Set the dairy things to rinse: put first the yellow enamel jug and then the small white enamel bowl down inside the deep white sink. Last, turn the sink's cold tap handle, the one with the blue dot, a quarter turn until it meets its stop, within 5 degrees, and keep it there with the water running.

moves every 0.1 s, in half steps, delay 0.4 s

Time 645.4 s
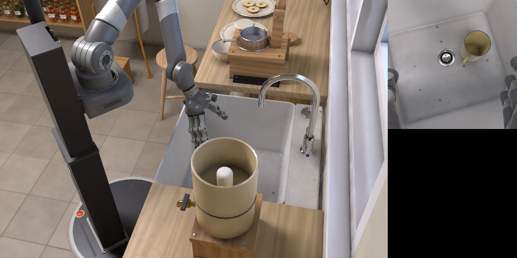C544 R503788556543586473448500415152t500407676i530591678m500591678r470591678e451653629

R469448591498500499500
R464450590
R463454592e446442437
R466456594498502499500e464448437
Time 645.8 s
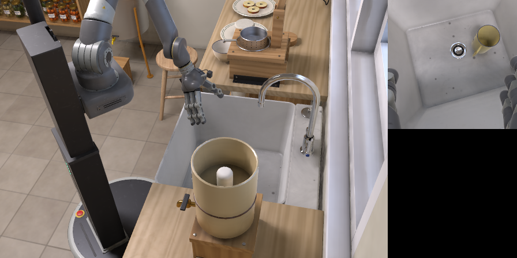C544 R499776576543586473447500415152t500407676i530591678m500590678r470591678e426638630

R478460599e488464446
R491466604e502480466
R504474608500500500500e516494487
R510480610e526504503
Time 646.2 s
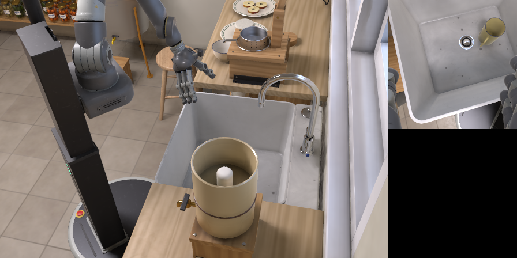C544 R491765596544586473447500415152t500407676i530591678m500590678r470591678e410623617

R517486608e537512512
R520492608e544518519
R526498607e552524522
R528500607501500498500e558530524
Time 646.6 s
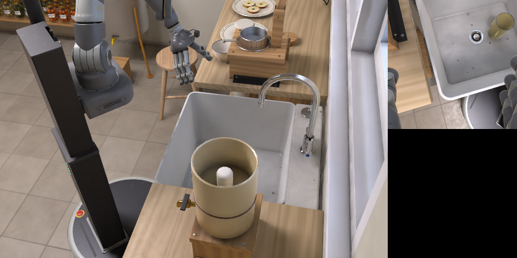C544 R490758619544585472447500415152t500407676i530591678m500590678r470591678e410618610

R530502605e559536526
R530502605e554542529
R528502604e553546531
R528502604e559552529
